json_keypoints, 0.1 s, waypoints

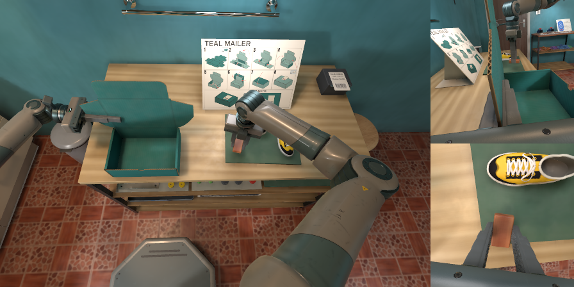R 574 -361 64, 0 0 -100, -27 -96 0, 34. L 646 93 153, -1 -99 -14, -100 0 5, 2. Base. Camera 190 -222 830, 45 -5 -89, -3 -100 4
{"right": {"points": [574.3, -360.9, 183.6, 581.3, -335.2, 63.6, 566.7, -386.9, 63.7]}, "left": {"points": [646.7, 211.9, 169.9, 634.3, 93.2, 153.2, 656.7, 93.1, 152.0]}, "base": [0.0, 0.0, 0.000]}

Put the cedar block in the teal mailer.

{"right": {"points": [574.1, -357.3, 194.6, 579.8, -336.0, 74.6, 567.9, -378.4, 74.6]}, "left": {"points": [647.0, 211.7, 168.9, 635.9, 93.0, 152.6, 655.9, 92.9, 151.5]}, "base": [-0.1, 0.7, 0.000]}
